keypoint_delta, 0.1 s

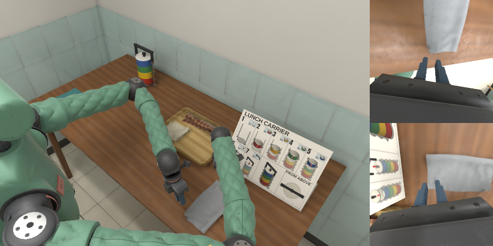R 172 1045 804, 15 98 -12, -44 -4 -90, 20. L -23 1055 674, 22 96 -19, 55 -28 -79, 20. Base. Camera 1931, 0 68 74, 100 1 0

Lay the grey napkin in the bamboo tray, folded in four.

R504500495496500504502499501 L499496502496503502498501504 B500500500
